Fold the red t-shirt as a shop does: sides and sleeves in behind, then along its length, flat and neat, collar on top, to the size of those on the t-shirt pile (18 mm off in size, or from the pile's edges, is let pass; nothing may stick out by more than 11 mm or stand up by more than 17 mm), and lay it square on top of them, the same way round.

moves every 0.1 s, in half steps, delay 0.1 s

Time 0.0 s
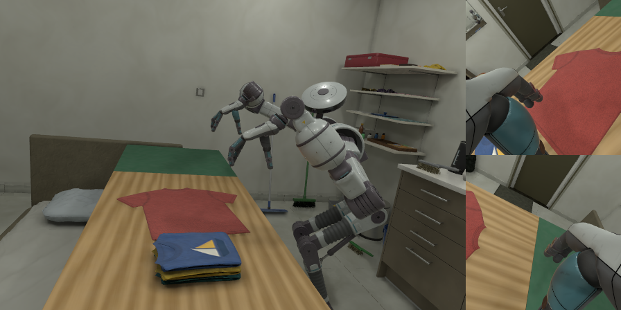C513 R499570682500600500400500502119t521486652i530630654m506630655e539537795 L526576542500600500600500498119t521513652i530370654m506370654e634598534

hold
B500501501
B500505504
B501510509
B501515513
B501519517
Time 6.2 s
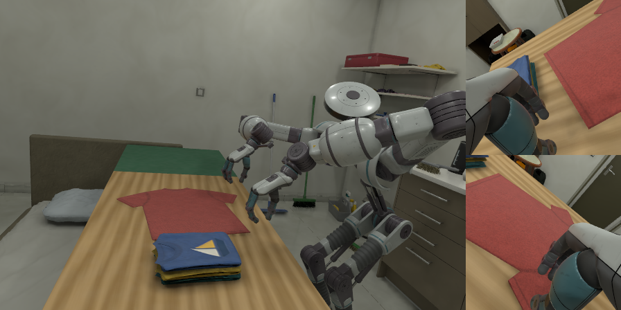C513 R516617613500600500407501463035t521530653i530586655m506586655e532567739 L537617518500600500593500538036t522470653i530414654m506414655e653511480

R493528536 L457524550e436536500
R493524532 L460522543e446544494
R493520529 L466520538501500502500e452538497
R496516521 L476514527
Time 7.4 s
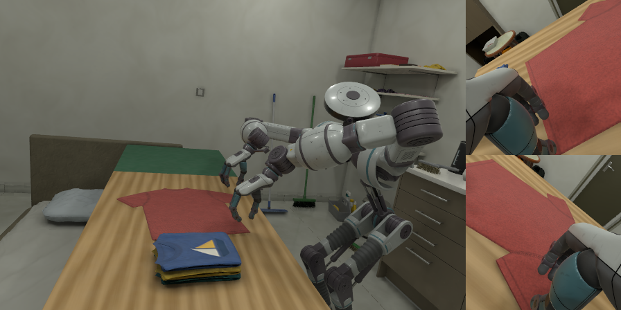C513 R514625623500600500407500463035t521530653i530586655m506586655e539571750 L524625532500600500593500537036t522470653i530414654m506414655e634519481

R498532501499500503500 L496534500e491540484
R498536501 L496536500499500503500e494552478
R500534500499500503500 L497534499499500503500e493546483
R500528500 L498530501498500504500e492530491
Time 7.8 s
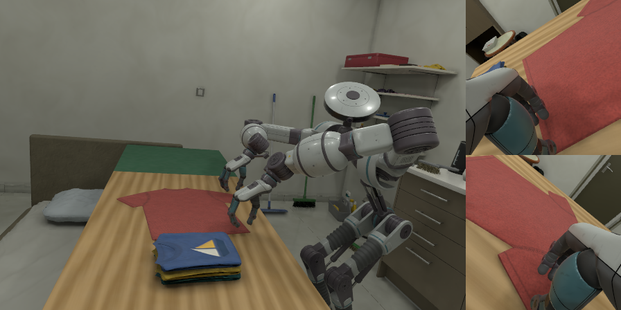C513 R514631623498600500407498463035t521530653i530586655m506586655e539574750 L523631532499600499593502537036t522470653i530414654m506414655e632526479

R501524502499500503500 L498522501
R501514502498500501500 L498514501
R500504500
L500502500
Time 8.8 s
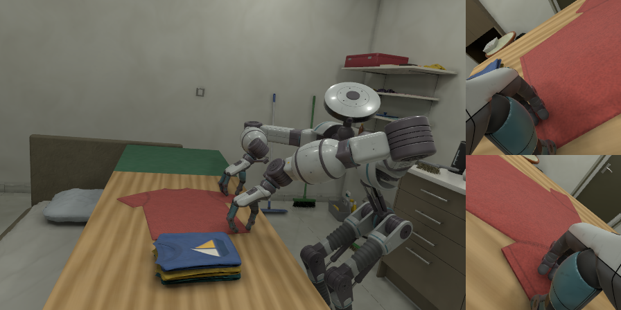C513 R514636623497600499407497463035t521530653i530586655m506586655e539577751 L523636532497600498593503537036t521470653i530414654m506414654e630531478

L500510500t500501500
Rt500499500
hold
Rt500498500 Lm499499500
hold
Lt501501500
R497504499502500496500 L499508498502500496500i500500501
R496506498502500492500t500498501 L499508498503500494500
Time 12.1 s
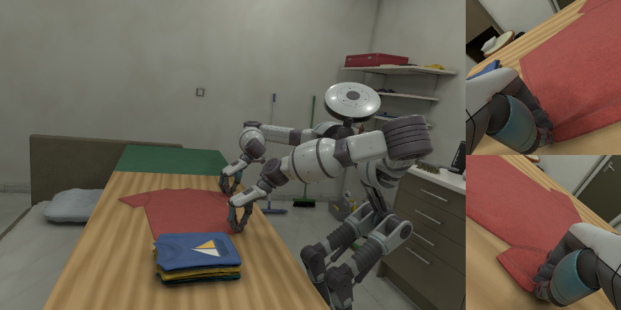C513 R511637622498600499407498463000t521549654i531564655m506562653e538576749 L520636531498600499593502537000t521454654i529436655m506438653e628530479

Li500526488
hold
R498502501
R498496501 L499502498
R497486499501500497500 L499498498
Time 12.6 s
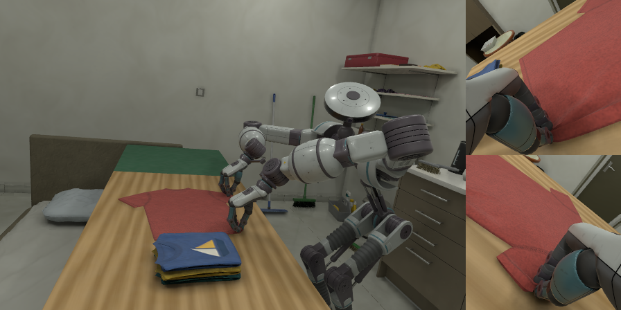C513 R511637622498600499407498463000t521549654i530564655m507563653e538576749 L520636531498600499593502537000t522454654i529436655m507438653e628530479

R495476498 L497496499501500497500
R495472498501500497500 L497494499
R494470497502500496500 L496492498502500496500
R491466496502500496500 L496490498502500495500
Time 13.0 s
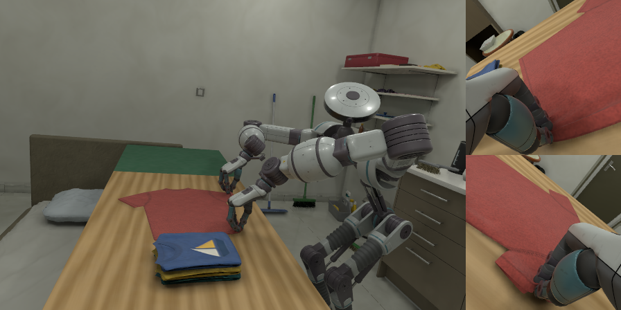C513 R510633622500600500407500462000t521549654i530564655m507563653e538575749 L519635531500600500593500537000t522454654i529436655m507438653e628529479

R484462493502500495500e492476486 L496488498502500495500
R480460493502500495500 L495488498502500495500
R474460491502500495500 L492488498502500495500e498498501
R473462490502500495500 L491490496502500495500e498510497
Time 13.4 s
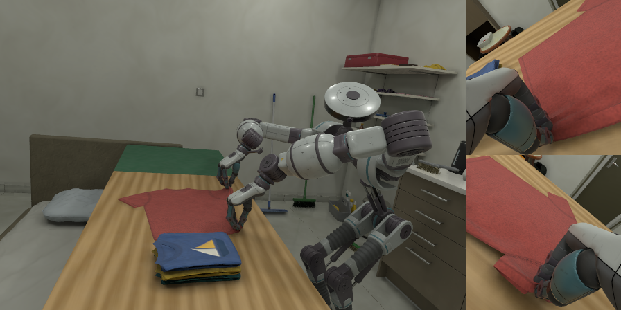C513 R507625620503600501407503463000t521549654i530564655m507563653e536571746 L519633531503600501593497537000t522454654i529436655m507438653e628527480

R467464487502500495500 L491492496502500495500e501516493
R463464484502500496500 L489490497502500496500e501516493
R467472487502500496500 L491492496502500496500
R471476489502500496500 L493492495502500496500
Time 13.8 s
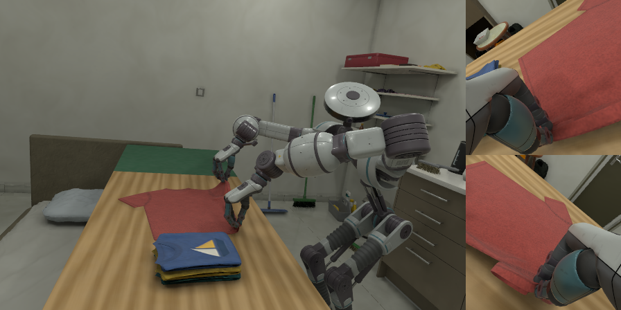C513 R501618618507600503408508462000t521549654i530564655m507563653e534567743 L517631530507600503593493537000t522454654i529436655m507438653e627530479

R483488494 L496496498
hold
R500500500
hold
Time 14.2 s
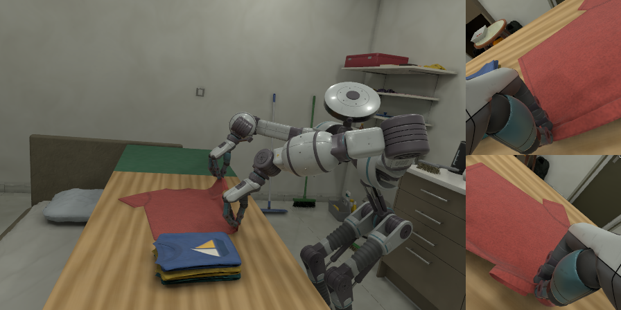C513 R497615616509600504408510463000t521549654i530564655m507563653e532566740 L516630530509600504592491537000t522454654i529436655m507438653e627530479

hold
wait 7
R486494496501502497500 L496498498499500498500
R473486490 L492496498501500497500
R461480483502500496500 L488494495502500495500
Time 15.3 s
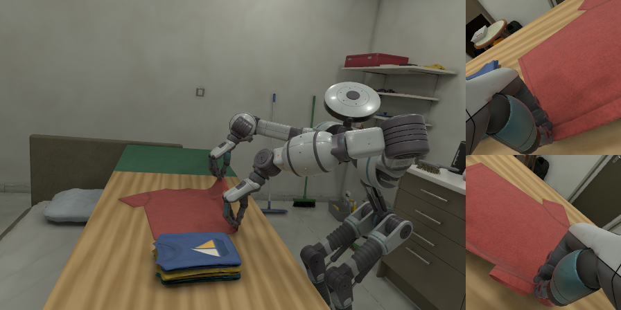C513 R496614616509599504408510463000t521549654i530564655m507563653e532566739 L516630530509600503592490537000t522454654i529436655m507438653e627530480

R454480480502498495500e484484468 L486494496502500495500
R444482479502500495500 L484492493502500495500
R439486477502500495500 L484494495503500494500
R438490476502500495500 L483494494503500494500e488510502
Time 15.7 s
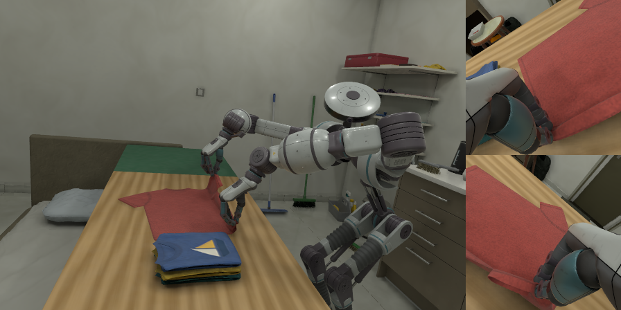C513 R487610612513599505408514463000t521549654i530564655m507563653e529564733 L513629529513599504592487537000t522454654i529436655m507438653e625529481

R435494475502500495500 L483496494503500494500e489522497
R435502475502500496500 L482500492502500495500e489522497
R438506476504500495500 L483502491502500495500e487522498
R441512476504500495500 L483500494503500494500
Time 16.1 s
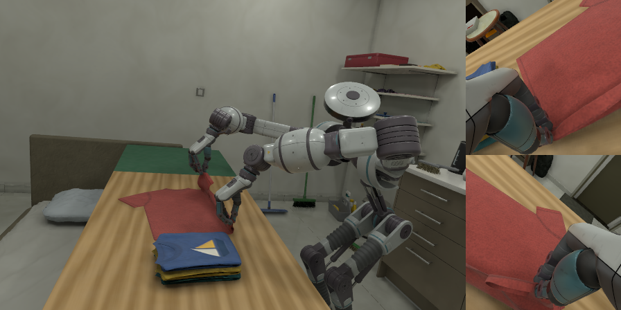C513 R474609607518598507409519463000t521549654i530565655m507563653e525563724 L510628527517598507591482537000t522454654i529436655m507438653e622532481

R441516476502500495500 L484502493503500494500
R443524477502500495500 L485504495502500495500
R447528480502502496500e486506455 L485506495502500495500
R453532483502500496500e488506459 L486506496503500494500
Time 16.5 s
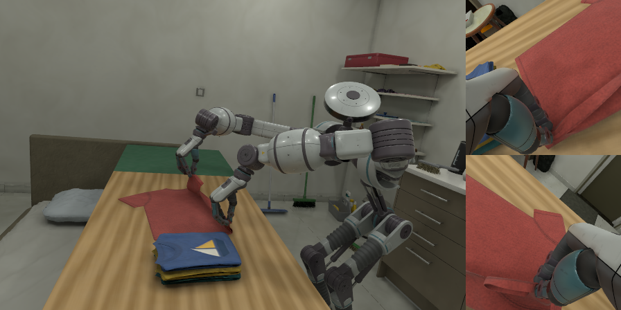C513 R462612602522597509410524463000t521549654i530565656m507563653e521565713 L507628526521597508590477536000t522454654i529436655m507438653e619534482

R459532484502500496500e490510462 L488508495
R465534488502500496500e492514465 L491506496502500496500
R472534488501500497500e493514472 L494506497502500495500
R477528492501500497500 L494506497
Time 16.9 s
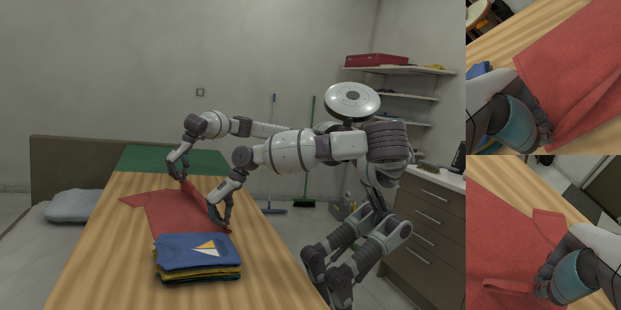C513 R454619599526596511411528464000t521549654i530565656m507563653e519566704 L505630525525596510589473536000t522454654i529436655m507438653e616535483

R485526495 L495506498501500497500
R492514498 L497504499501500497500
hold
hold
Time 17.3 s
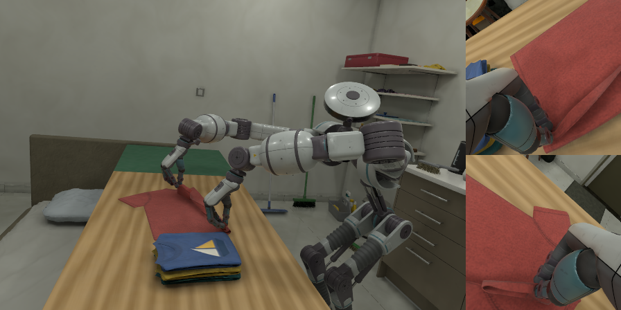C513 R451624598528595511412530464000t521549654i530565656m507563653e518569701 L504631525528595511589470535000t522454654i529436655m507438653e614536484

hold
hold
hold
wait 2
R505494502
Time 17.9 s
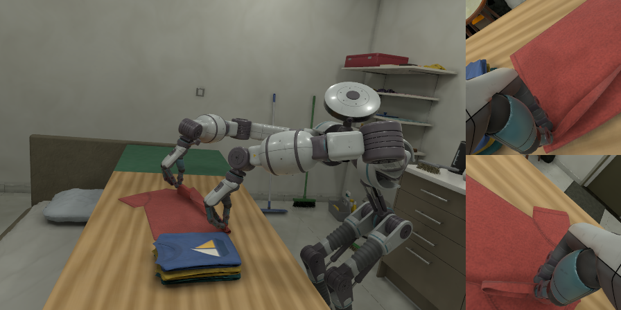C513 R451624598527596511411529464000t521549654i530565656m507563653e518569701 L504631525528595511589470536000t522454654i529436655m507438653e614536484

R509488504
R516484507
R521486509
R524492509
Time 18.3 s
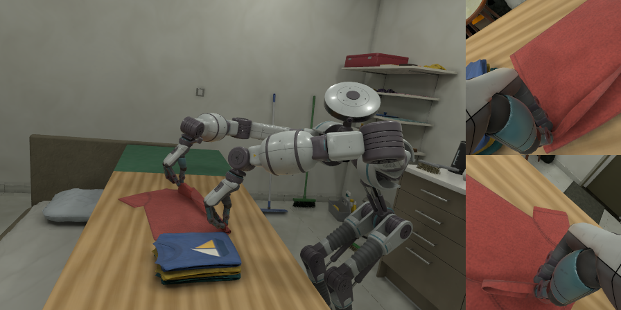C513 R453621599527596511411529464000t521549654i530565656m507563653e518568703 L504631525528595511589470536000t522454654i529436655m507438653e614536484

R526498509
R521500509
R517500506
R511500503
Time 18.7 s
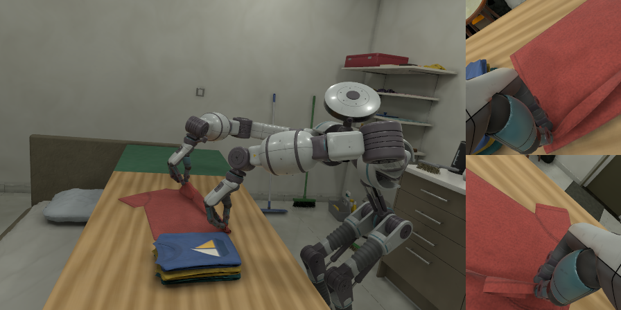C513 R457621601527596511411529464000t521549654i530565656m507563653e519568707 L504631525528595511589470536000t522454654i529436655m507438653e614536484

hold
hold
R500500500
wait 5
R509490504499500503500 L503498501
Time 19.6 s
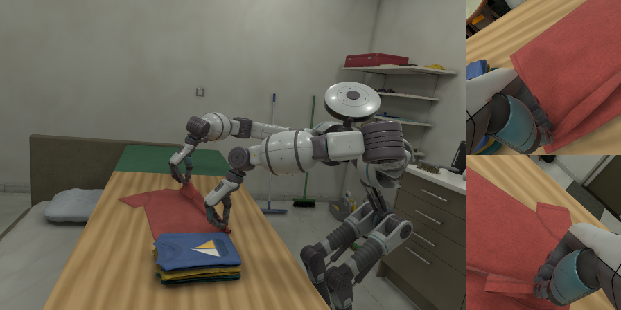C513 R459621601527596511411529464000t521549654i530565656m507563653e519568708 L504631525528595511589470536000t522454654i529436655m507438653e614536484

R520478507498500504500e507486524 L506496503499500503500
R532470512498500505500e510482534 L512492505498500505500
R538468515498500505500e512486537 L515492505498500505500
R546470516497500506500e514488540 L515492505497500506500
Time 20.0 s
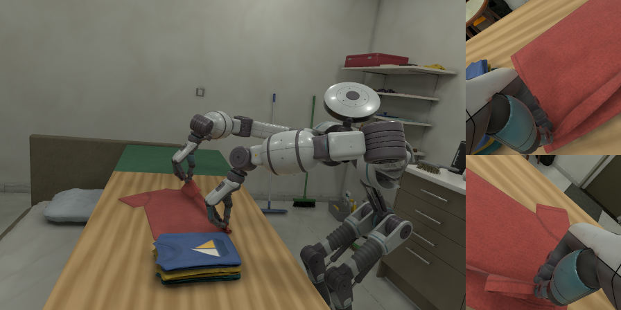C513 R462617602525596510411527464000t521549654i530565656m507563653e520566712 L505630525526596510589472536000t522454654i529436655m507438653e616536483

R550476520497500506500e516488544 L516494507497500506500
R558486522497500506500 L516496507497500506500
R562490524497500506500 L517498506497500506500
R565494525497500506500 L517500506498500508500
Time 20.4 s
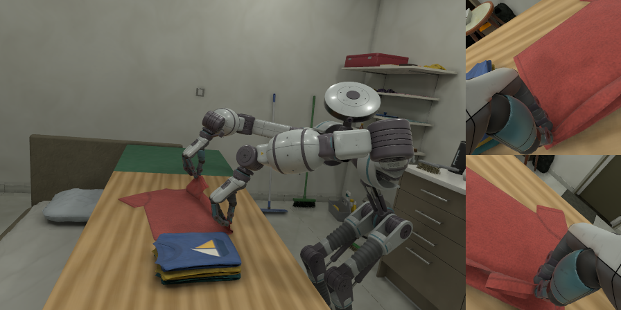C513 R472612606519598508409521463000t521549654i530565656m507563653e523564721 L508629527522597508590477536000t522454654i529436655m507438653e619534482

R566496527497500506500 L518500508498500508500
R565502525497500506500e522496547 L518500508497500506500
R561508523498500505500 L517500506497500506500
R555514519499500503500 L516502505498500505500
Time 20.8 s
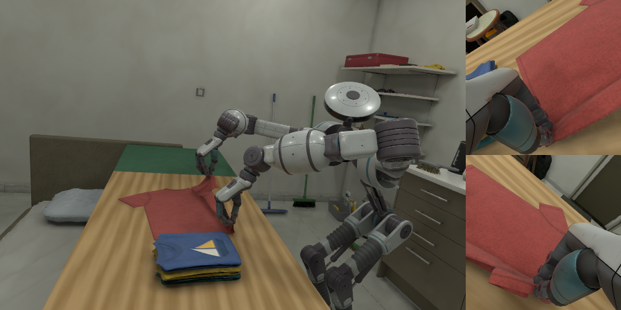C513 R485612611514599505408515463000t521549654i530564655m507563653e528564732 L511629528516598506591483537000t522453654i529436655m507438653e623533480

R548518519499500503500 L515502505498500505500
R538520515499500503500 L510502506
R531518514499500503500 L509502504499500503500
R518512508 L504502500499500503500
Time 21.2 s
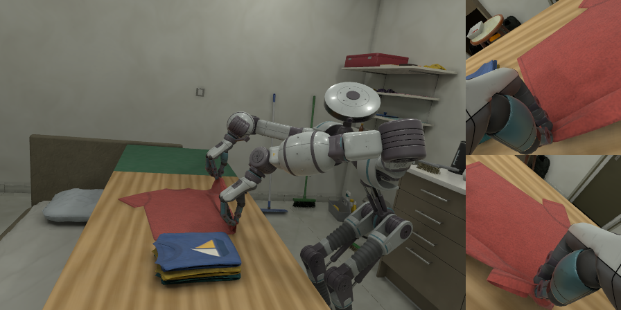C513 R495615615510599504408511463000t521549654i530564655m507563653e531566738 L514629529513599505592487537000t522453654i529436655m507438653e626533479

hold
L500500500
hold
hold
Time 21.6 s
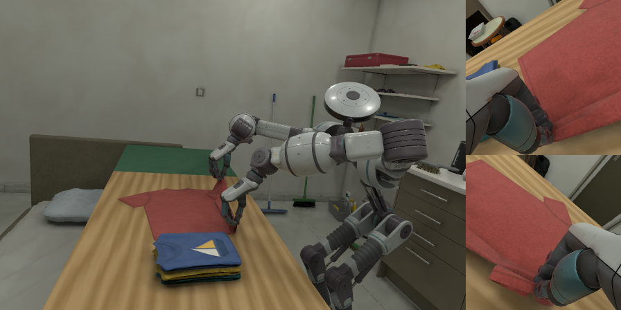C513 R497616616510599504408511463000t521549654i530564655m507563653e532567739 L515629529511599505592488537000t522453654i529436655m507438653e626533479

hold
hold
hold
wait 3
R488498495499500498500 L497500499
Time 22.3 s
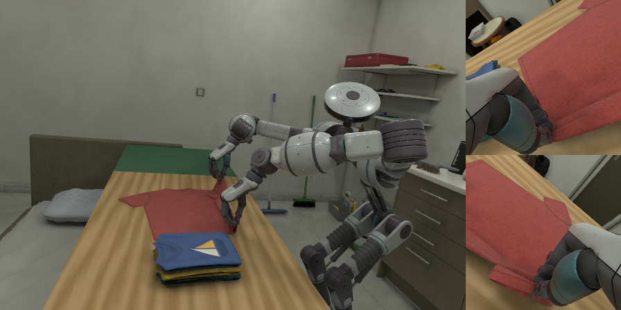C513 R497616616510599504408511463000t521549654i530564655m507563653e532567739 L515629529511599505592488537000t522453654i529436655m507438653e626533479

R473496490501500497500 L492500498501500497500
R461494483502500495500e486494476 L488502495502500495500
R457496481503500494500e483488466 L485502495502500495500
R450496480503500494500 L484502493502500495500
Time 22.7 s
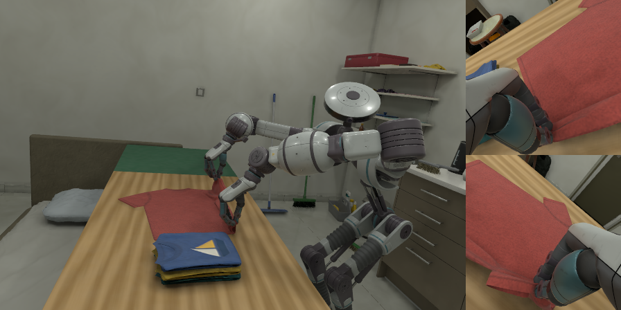C513 R492616614513599505408514463000t521549654i530564655m507563653e530566736 L513629528514599505592485537000t522453654i529436655m507438653e625533479

R446498478503500494500 L485500495503500494500
R441502476503500494500 L484502493503500494500
R438504476502500492500 L482502492503500494500
R437512474502500492500e480500452 L482502492502500492500
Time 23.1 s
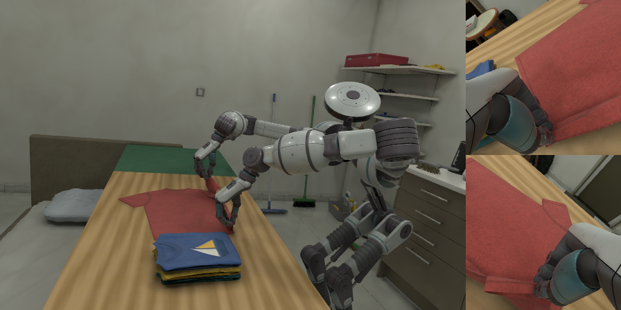C513 R481615609518598508409520463000t521549654i530565656m507563653e526566728 L510629527518598507591481537000t522454654i529436655m507438653e622533481

R438520476502500492500e479498447 L482502492504500491500
R439526477505500493500 L483502494504500491500
R442530478505500493500 L483504494502500492500
R447534480503500494500 L484508495502500492500e481522504
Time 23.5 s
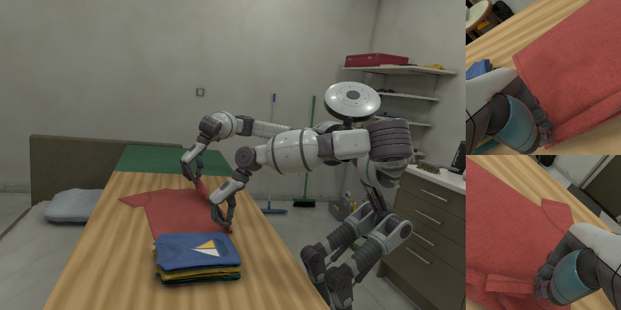C513 R468619604525596510411527464000t521549654i530565656m507563653e522566718 L507630526524597510590474536000t522454654i529436655m507438653e618534483

R452534481502500495500 L485508495503500494500e484528500
R458536483502502495500 L490508494503500494500e487530498
R463532484502500496500 L488504495502500495500e488524500
R471530489502500496500 L492506498502500495500
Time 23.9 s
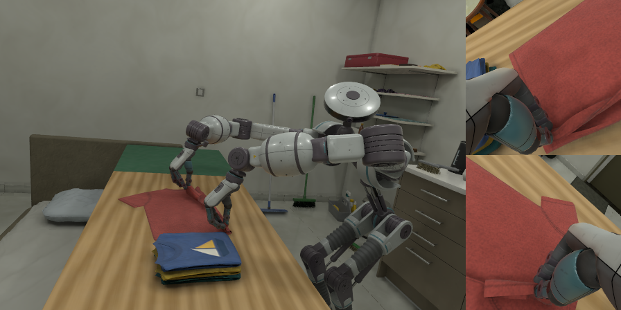C513 R459627600530595512412533465000t521549654i530565656m507563653e519569708 L504631525529595512588469535000t522454654i529436655m507438653e614538483

R476522491501500497500 L492506498502500496500
R486516496 L496504498501500497500
hold
hold
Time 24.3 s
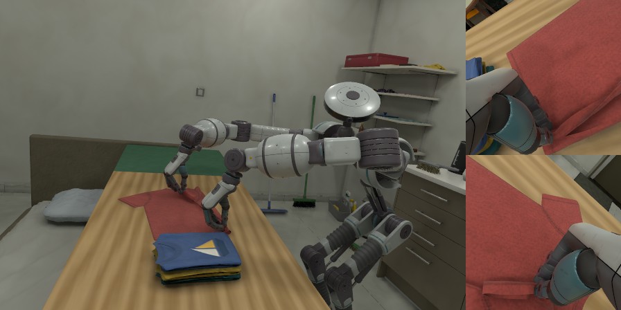C513 R455631599532594513413535465000t521549654i530565656m507563653e518572702 L503632524532594512587466535000t522454654i529436655m507438653e612541484

hold
hold
hold
hold
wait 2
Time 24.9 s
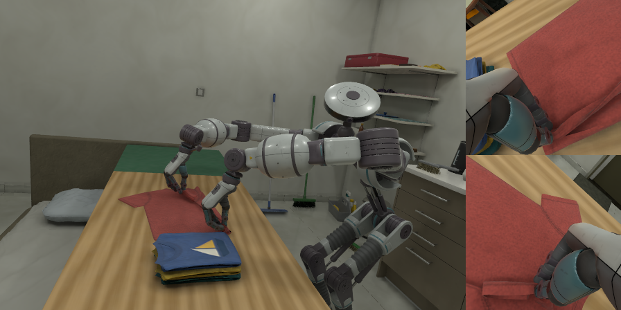C513 R455631599532594513413534465000t521549654i530565656m507563653e518572702 L503632524532594512587466535000t522454654i529436655m507438653e612541484

R496502498 L498500501
R491504496 L497500499
R486504496 L495502498
R484504495 L494502497
R486504496
